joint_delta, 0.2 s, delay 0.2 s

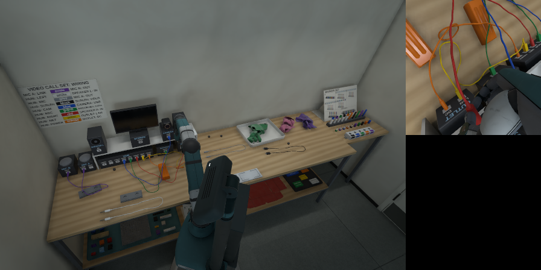R joints 60 42 67 54 -110, 362 -598 182, -28 -66 -70, 61 45 -65, 3, tips 18 34 106, 18 58 108, 7 45 62. Torso joints 575. Base. Camera -68 552 1282, 18 -73 -66, -96 -27 3

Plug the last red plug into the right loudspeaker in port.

R499512481507501497t500503499i501496498m500499501 B500500500
